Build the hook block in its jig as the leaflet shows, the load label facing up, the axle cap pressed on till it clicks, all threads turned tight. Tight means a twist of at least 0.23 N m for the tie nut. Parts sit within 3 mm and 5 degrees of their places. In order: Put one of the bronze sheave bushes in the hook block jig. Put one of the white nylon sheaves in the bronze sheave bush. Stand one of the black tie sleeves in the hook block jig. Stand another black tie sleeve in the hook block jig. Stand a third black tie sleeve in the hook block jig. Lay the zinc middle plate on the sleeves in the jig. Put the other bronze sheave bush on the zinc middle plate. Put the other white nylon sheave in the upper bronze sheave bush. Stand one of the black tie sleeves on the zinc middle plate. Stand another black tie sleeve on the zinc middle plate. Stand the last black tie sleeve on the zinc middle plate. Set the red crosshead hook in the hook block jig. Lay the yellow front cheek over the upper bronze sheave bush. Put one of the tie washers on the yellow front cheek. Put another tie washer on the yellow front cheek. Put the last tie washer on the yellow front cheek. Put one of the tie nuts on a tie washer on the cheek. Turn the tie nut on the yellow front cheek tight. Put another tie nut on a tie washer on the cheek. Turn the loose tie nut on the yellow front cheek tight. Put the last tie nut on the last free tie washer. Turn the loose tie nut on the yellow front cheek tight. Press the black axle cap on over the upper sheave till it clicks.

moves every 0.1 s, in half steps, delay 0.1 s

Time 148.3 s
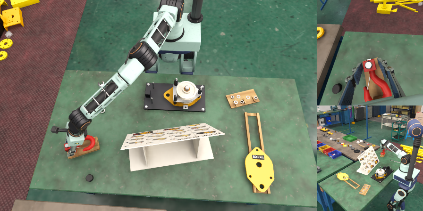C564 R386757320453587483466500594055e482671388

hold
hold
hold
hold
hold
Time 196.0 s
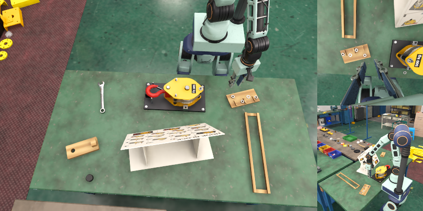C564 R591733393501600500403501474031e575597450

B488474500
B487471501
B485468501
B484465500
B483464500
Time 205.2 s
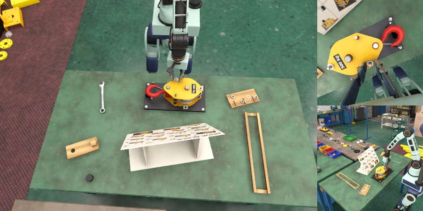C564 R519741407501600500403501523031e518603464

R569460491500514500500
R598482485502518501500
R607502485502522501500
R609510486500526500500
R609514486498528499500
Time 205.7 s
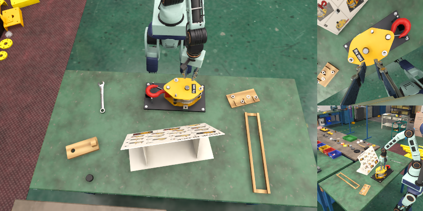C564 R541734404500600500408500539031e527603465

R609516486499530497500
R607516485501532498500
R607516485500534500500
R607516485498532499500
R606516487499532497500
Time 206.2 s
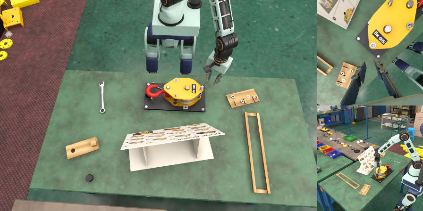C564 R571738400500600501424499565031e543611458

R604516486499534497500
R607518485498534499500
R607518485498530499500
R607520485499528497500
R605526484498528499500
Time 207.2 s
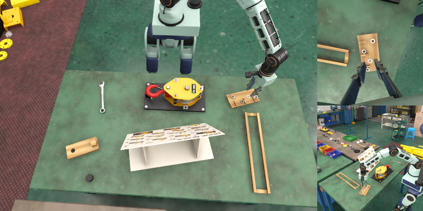C564 R622757393500600501464499593031e575641450

R498520499499502497500
R498504499
hold
hold
R503516504498506499500
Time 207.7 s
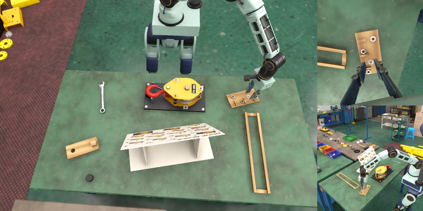C564 R622760393500600500465500594031e575642449

R505530504498514499500
R505532504498512499500
R502524501498506499500
R499514502500502500500
R500504500
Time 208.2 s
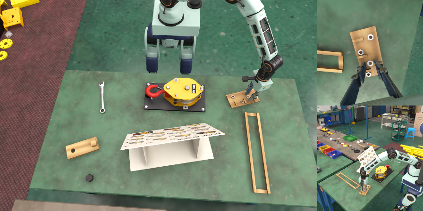C564 R623767393501600499472502596031e577644449

hold
hold
R500502500500500500481
hold
hold
hold
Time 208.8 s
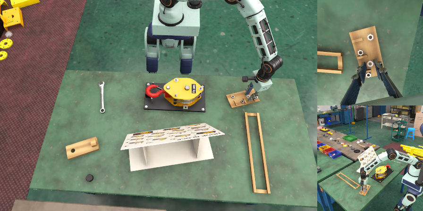C564 R623767393501600499473501596022e577645449

hold
hold
R500500500
R500486500
R500470500
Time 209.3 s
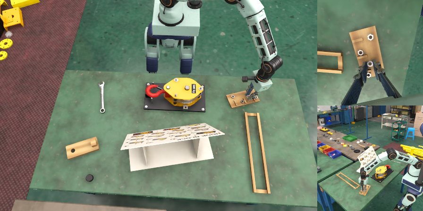C564 R623767393501600499473501596020e577645449

R500464500
R500472500
R500484500
R500494500
hold
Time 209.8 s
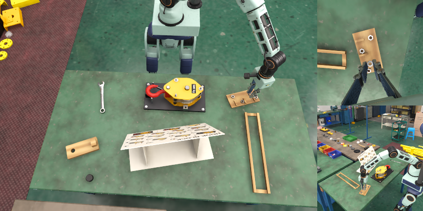C564 R623760393501600499473501596020e576641451

hold
R481482498500498500500
R456462494500496500500
R428454492500496500500
R409460491500494500500
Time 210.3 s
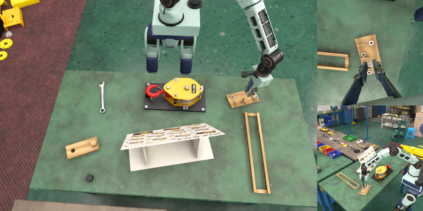C564 R616754393501600499471502596020e572636451

R398462491502492501500
R398462491502490501500
R396464490501490503500
R396466490501488503500
R397464488501488503500
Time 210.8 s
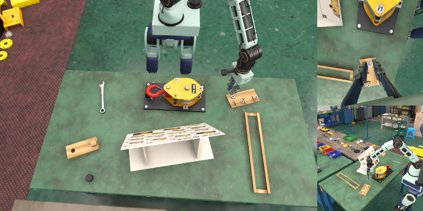C564 R588744390501600498463502593020e557621453

R399464489502488501500
R398466491502488501500
R396466490501488503500
R399464489501490503500
R399464489502490501500
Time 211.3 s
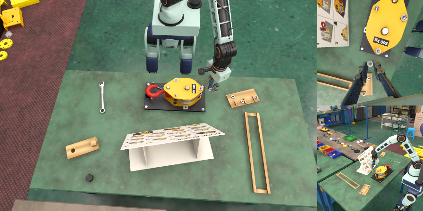C564 R560734388501600499453501588020e541612455

R397466488502488501500
R397466488499490502500
R396470490499490502500
R396478490502492501500
R406504488502492501500
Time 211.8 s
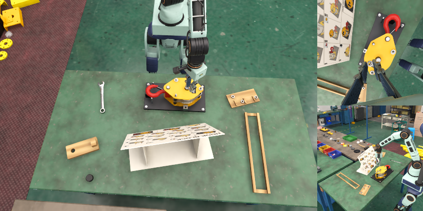C564 R531725385501600499444501583020e527606459

R420530490
R453546495499496502500
R483548498
R498530499
R502510501
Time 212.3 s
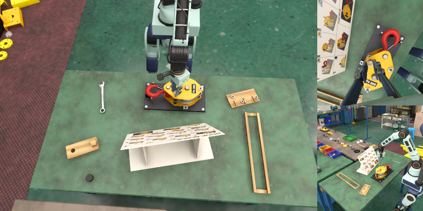C564 R517734384501600500441500580020e522609453

hold
R500500500
R501502498
R501512498
R502522501
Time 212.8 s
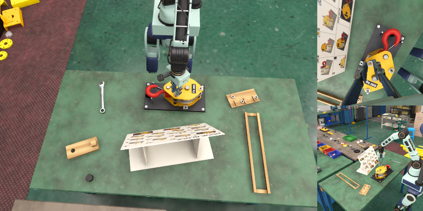C564 R517735383500600499441501581020e522609452

R502524501
R500520500
R500520500
R500522500
hold
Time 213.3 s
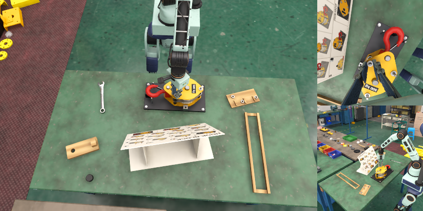C564 R517741383500600500441501580020e523611449

R500506500
hold
hold
R500506500500500500511
hold
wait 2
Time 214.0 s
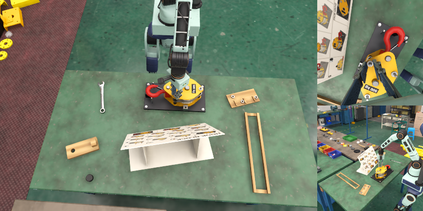C564 R517742383500600499441501580031e523612448

R502490501501498498500
R504464500501494498500
R530450499500478500500
R570462503500456500500
R600486504500440500500
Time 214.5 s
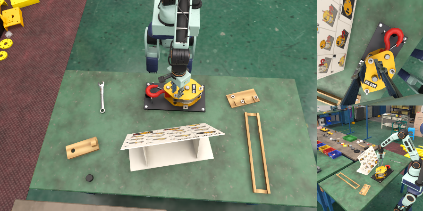C564 R522734383501600500431501573031e523609453

R609504504500426500500
R608514506500416500500
R607520505500410500500
R605522504500406500500
R607520503500402500500
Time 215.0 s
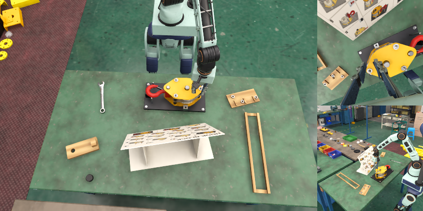C564 R548736384500600500401500514031e529611451

R607520505499400497500
R607520505499398497500
R605520504500400500500
R607522503500404500500
R607524505499408497500
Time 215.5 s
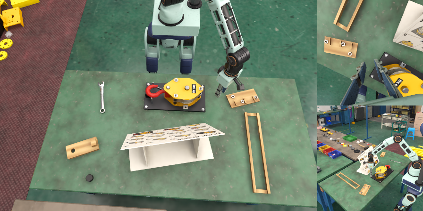C564 R578742385499600501431500427031e537620442

R605526504499414497500
R602534505499422497500
R593548505498434499500
R567554504498450499500
R532554502499470497500
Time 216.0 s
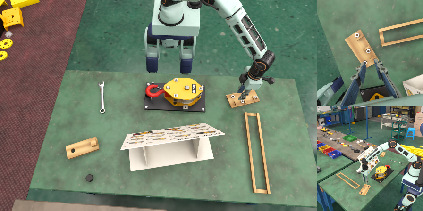C564 R606751386499600501502501400031e549635434

R507540499499486497500
R501518498
R500504500
hold
hold
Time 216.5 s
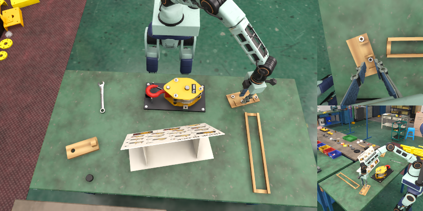C564 R610759386500600500517500401031e552641431

R497516496500502500500
R498532495
R498536495500502500500
R499528497
R500514500
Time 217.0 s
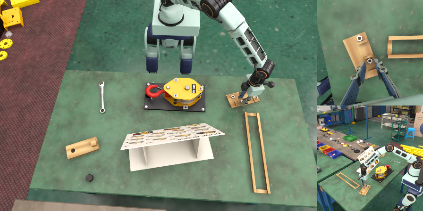C564 R610765385500600500516500401031e553645429

hold
R500500500
R500500500500500500480
hold
hold
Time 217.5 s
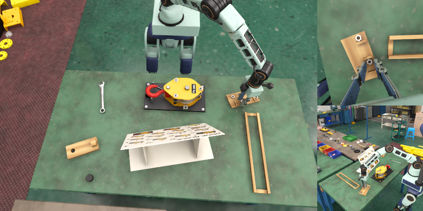C564 R610767385500600500516500401024e554645429

hold
hold
hold
R500498500
R500484500
R500470500
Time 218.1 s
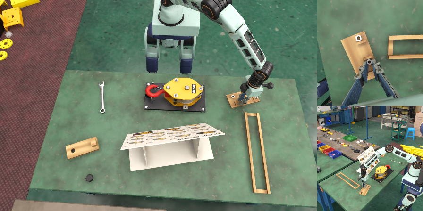C564 R610766385500600500516500401016e553645430

R500464500
R500470500
R500482500
hold
hold
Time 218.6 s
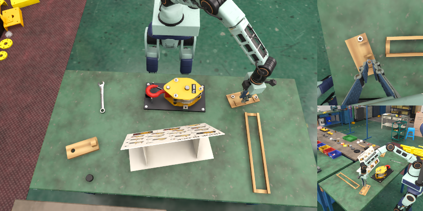C564 R610759385500600500516500401016e552641431

hold
R472486502500494500500
R445468504500486500500
R423452507501476498500
R413446509502470501500
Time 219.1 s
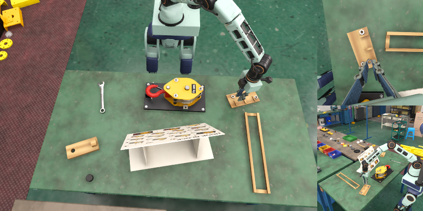C564 R600753386500600500526499403016e543633433

R406444510502464501500
R404444509502458501500
R403444508502456501500
R404444509501456503500
R407446508501458503500
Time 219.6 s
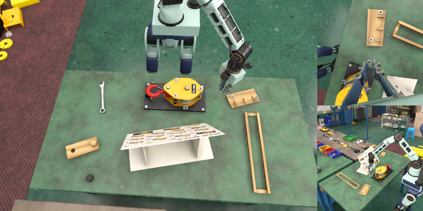C564 R576739389501600500556499417016e526620439

R403450508502460501500
R400462509502464501500
R407480508502470501500
R439512506502480501500
R476536504502490501500
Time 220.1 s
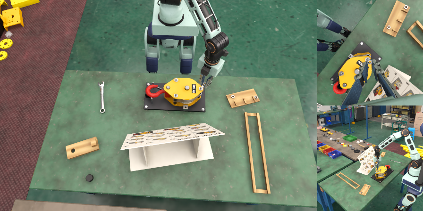C564 R551729392501600500580499440016e509610451

R496530498501496503500
hold
hold
R499500502
hold
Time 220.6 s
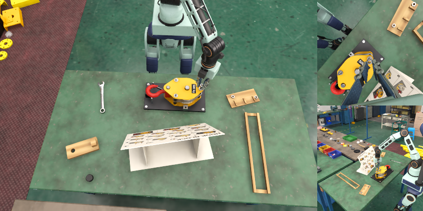C564 R550734392500600500582500443016e508612449

R500510500
R500518500
R501518498
R501514498
R500512500
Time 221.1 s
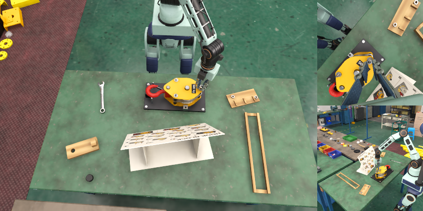C564 R550738392500600500582501443016e508613447

R499512502
R499508502
hold
hold
R498504504500546500500
R495504506500592500500
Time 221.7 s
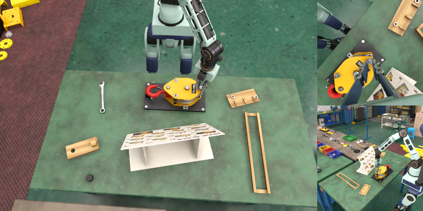C564 R549739392500600500579500439016e509613446

R497506507499608502500
R497506507499608502500
R498506508500610500500
R498506508500610500500
R501506507500610500500
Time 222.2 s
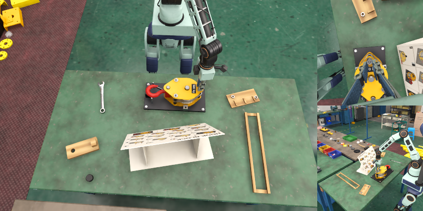C564 R549739393500600500501500400016e516610450

R501506507500610500500
R504506506500612500500
R505506504502610501500
R505506504502612501500
R504506502499612502500
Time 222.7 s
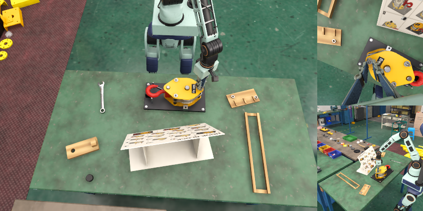C564 R550739395500600500410500457016e526609454

R504506500499610502500
R504506500500612500500
R504506497500612500500
R502506496500610500500
R500506496500610500500
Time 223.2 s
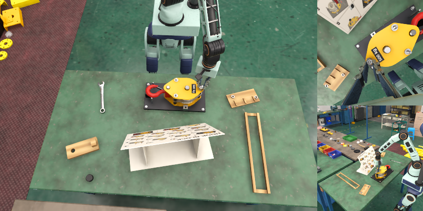C564 R552739395499600500417500556016e534609456

R500506496499610502500
R498506495499612502500
R496506494500612500500
R495506493500610500500
R492506494499612502500
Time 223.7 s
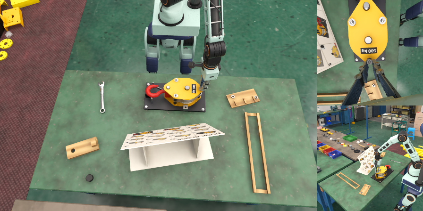C564 R553739393500600500506500600016e542611458

R491506496499610502500
R491506496501602503510
R492506498501564503500
hold
R500502500499504502500
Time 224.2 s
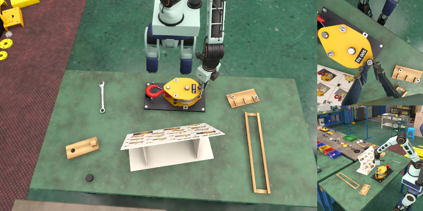C564 R552740392500600501575500567023e547612458

R500500500499492502500
R501498503500452500500
R501494507500408500500
R501496507500390500500
R499498506501386498500
